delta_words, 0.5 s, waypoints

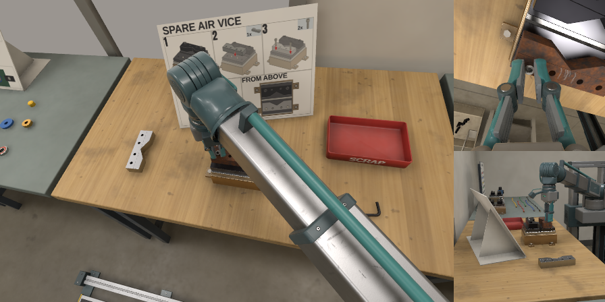R -88 515 322, 0 100 0, 99 0 17, 11. Base. Camera 638, -11 84 52, 99 12 0

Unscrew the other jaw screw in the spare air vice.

R right 0 ccw 2 open 10 B500500500
